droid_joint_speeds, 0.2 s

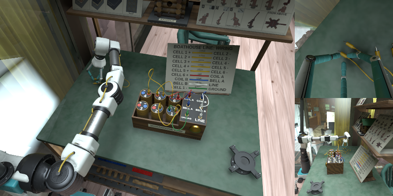R joints 102 13 -100 33 -61 87 -84, 747 -12 41, -8 32 -94, 22 -92 -33, 22, tips 0 -17 200, 15 8 200, -15 8 200. Torso joints 245. Base. Camera -84 -555 992, 60 14 -78, 19 -98 -3

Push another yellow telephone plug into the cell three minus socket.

[-0.07, 0.02, 0.00, 0.08, -0.03, -0.10, 0.04, 0.88, 0.000, 0.000, 0.000, 0.000, 0.000, 0.000, 0.000, 0.000, 0.000, 0.000, 0.000, 0.000, 0.00]
